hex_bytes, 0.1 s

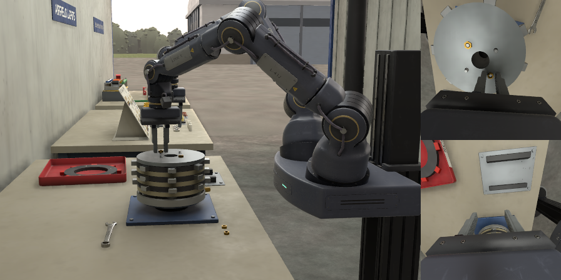R -140 247 1666, 0 100 0, 99 0 10, 62. L -146 287 1442, 0 100 0, -98 0 -21, 19. Base. Camera 1289, 0 18 98, 100 0 0

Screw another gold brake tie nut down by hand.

8008008008008008006F5800800800802804535D2B800800800
